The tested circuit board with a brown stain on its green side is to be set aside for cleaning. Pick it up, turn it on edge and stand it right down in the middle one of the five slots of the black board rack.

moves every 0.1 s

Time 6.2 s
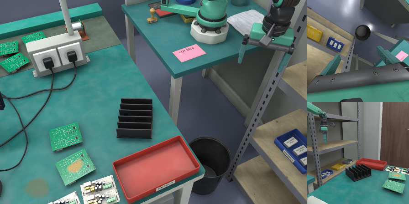C549 R583641412500600500406500533110

R500500500500500500480
R494501497499499500500
R485502492497498500500
R472503486494496500500
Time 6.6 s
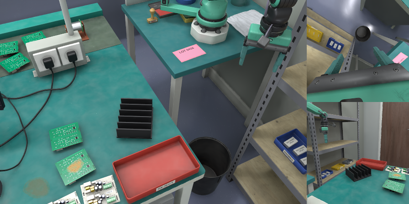C549 R581641411500600498405501532090

R460504480491495500500
R450506475489493501500
R442507471487491502500
R437508469487490504500
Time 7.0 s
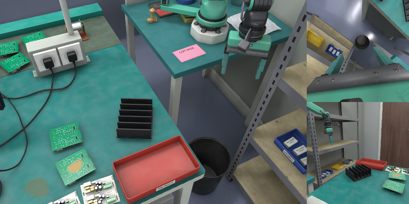C549 R564643403500599486403503523090

R434508468486490505500
R433509467486489507500
R432509467487488509500
R431509468487488510500
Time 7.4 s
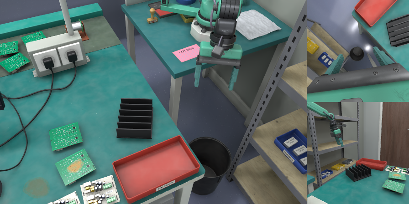C549 R545646393496596473401499512090

R431510468488488512500
R431510468488488513500
R431511468489487514500
R431511468490487516500
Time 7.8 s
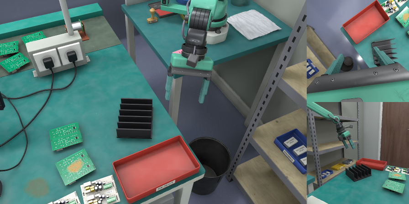C549 R520650382486590458401484498090

R432511469490487517500
R432511469491487518500
R432512469492487519500
R432513469493487520500
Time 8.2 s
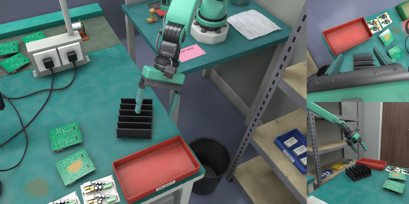C549 R498654371476581447408463485090

R433513470494488521500
R434513470494488521500
R435514471495489522500
R436515471496489522500
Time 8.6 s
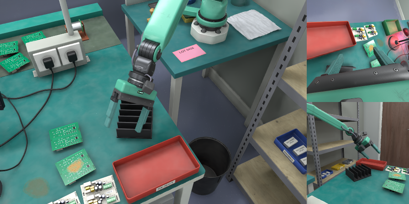C549 R479657363467572439420444477090

R437516472497490522500
R442517474498490522500
R447518476498491521500
R456518480499493518500
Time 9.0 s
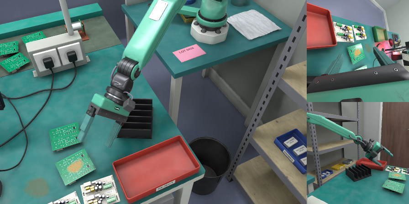C549 R457664354457560433442425470090

R466517484499494515500
R478513490499496510500
R488508495
hold
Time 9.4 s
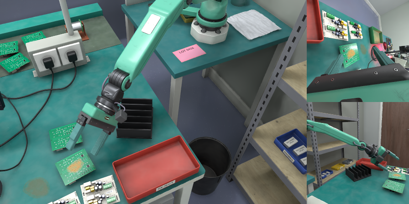C549 R450668350453555431452418468090

R499500499500500501500
hold
hold
R499510502
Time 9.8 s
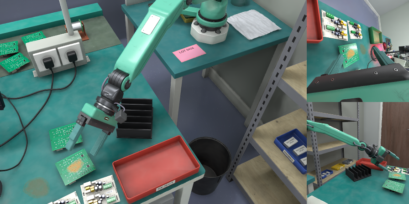C549 R449668350453554430452418468090

R497520503
R496526503
R497522501
R495514498
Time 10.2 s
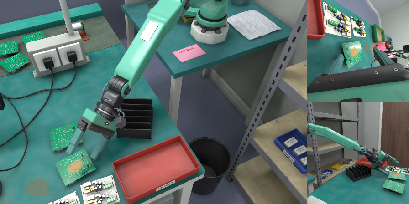C549 R448675351453554431452418468090

R493508496
R490503494
R489501493500500501500
R489500497501499502500
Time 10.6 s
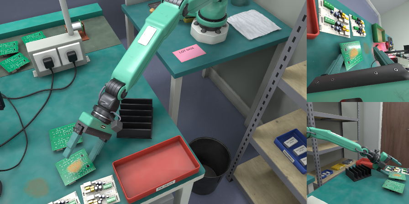C549 R445676349452555431453418468090

R491499501503498505500
R492498504504496506500
R493497505505496507500
R492496505505496507500
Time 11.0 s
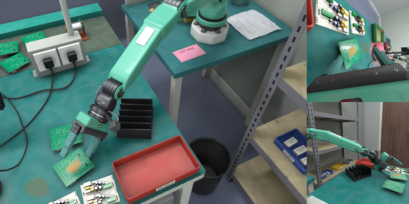C549 R443676350452555432458417463090

R492495505504496507500
R492495504504496507500
R493494503504496506500
R495496502503497504500
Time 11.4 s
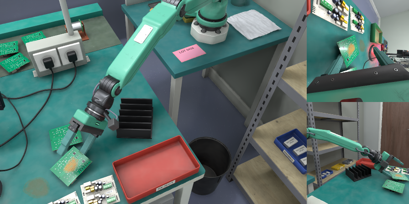C549 R440674351451554432467416456090

hold
hold
hold
R499500500500500500460
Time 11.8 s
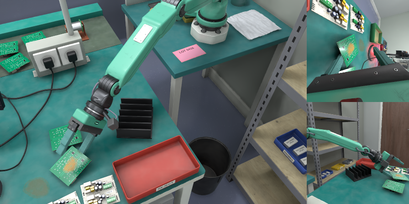C549 R440674352450555432469416455090

R499500500500500500460
R500500500500500500460
R500500500500500500460
R500500500500500500460
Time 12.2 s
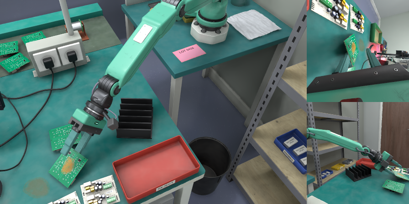C549 R440674352450555432469416455046

R500500500500500500460
R500500500500500500465
hold
R500498500
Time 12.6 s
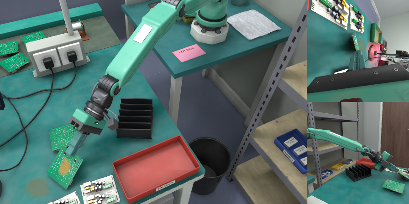C549 R440674352450555432469416455001

R502490502503499499500
R505481505507498499500
R510470511511496498500
R516465517515495496500
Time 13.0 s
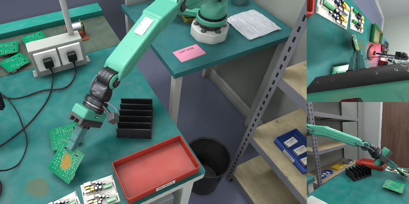C549 R442667354453561436469421448001

R522462522518494495500
R527464526520493494500
R530468529521491494500
R532472530521491493500
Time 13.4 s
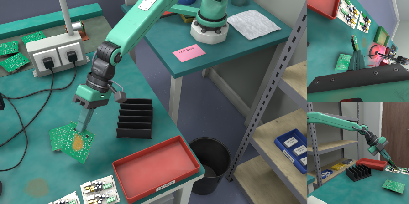C549 R450655362463577448469437429001

R533478531521490493500
R533481530521490492500
R533485530521489492500
R533488529520489492500
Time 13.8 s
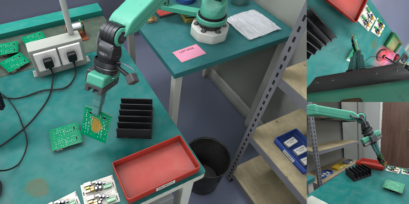C549 R461649372475590464474458413001

R533491529520489492500
R534494528519488491500
R534496528519488491500
R534499527519488491500
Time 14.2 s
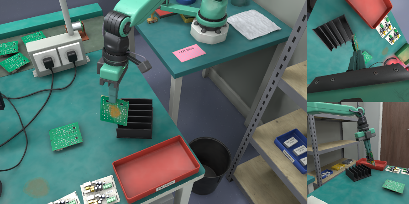C549 R473647382488598482483480403001

R531503525518489491500
R528506521516489491500
R523507517513491493500
R519507513510493494500
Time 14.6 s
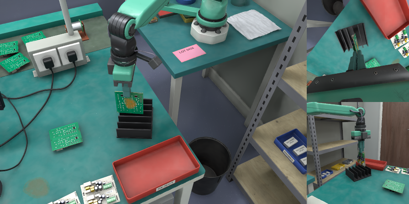C549 R481648388498600497493497400001

R512505508506496496500
hold
hold
hold
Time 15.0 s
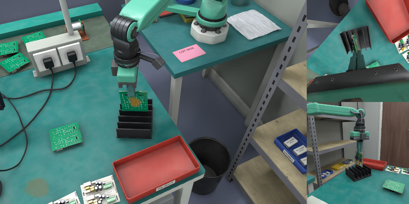C549 R484650390502600502496503400001

hold
R500504500
R500509500
R500513500
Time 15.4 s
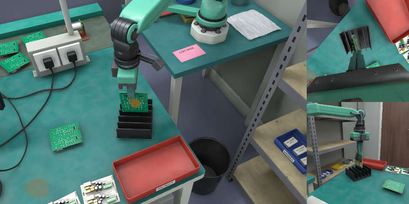C549 R484651390502600502496503400001

R500515500
R500517500
R500519500
R500520500
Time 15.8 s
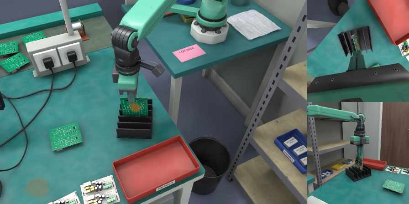C549 R484657390502600502496503400001

R500521500
R500519500
R500517500
R500513500
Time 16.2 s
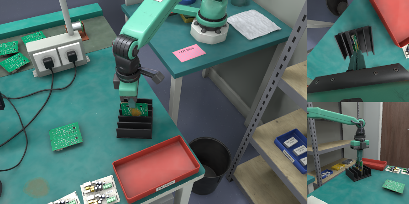C549 R484663390502600503496503400001

R500509500
hold
hold
hold
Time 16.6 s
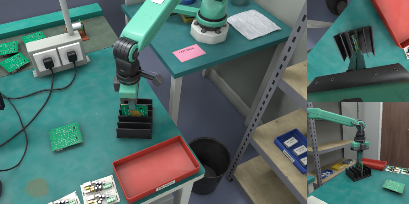C549 R484665390502600502496503400001

hold
R500500500500500500540
R500500500500500500540
R500500500500500500540
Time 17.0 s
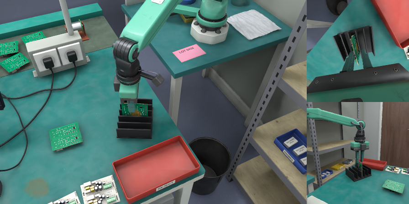C549 R484665390502600502496503400033

R500500500500500500527
hold
hold
hold
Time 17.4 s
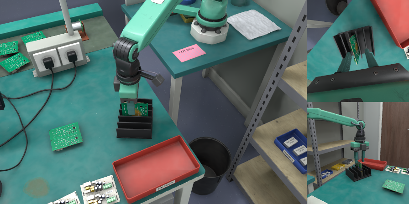C549 R484665390502600502496503400049

hold
hold
hold
R500495501
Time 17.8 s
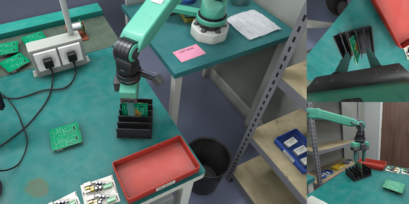C549 R484665390502600502496503400050

R500486501
R501472503
R503459506
R506451509
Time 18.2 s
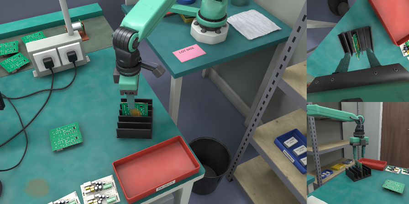C549 R485656391501600502496502400050

R508448512
R509452514
R508460513
R506472510
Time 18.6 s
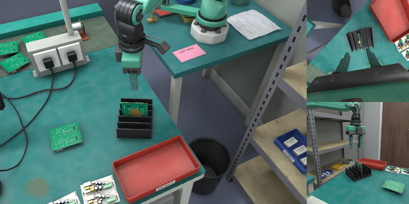C549 R487640395501600502496502400050

R503484506
hold
hold
hold
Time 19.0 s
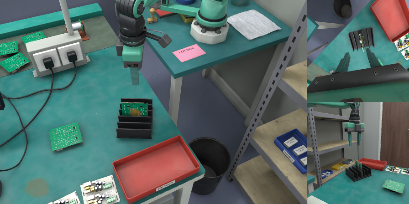C549 R488637396501600502496502400050

hold
hold
hold
hold
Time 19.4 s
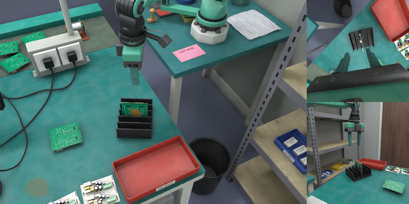C549 R488638396501600502496502400050

hold
hold
hold
hold
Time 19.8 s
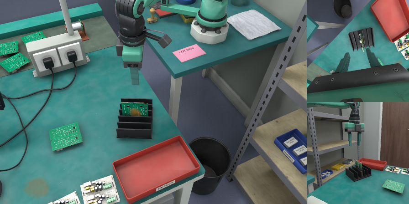C549 R488638396502600502496503400050

hold
hold
hold
hold
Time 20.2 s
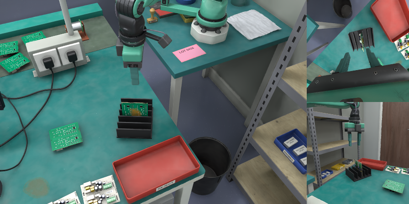C549 R488638396502600502496503400050

done
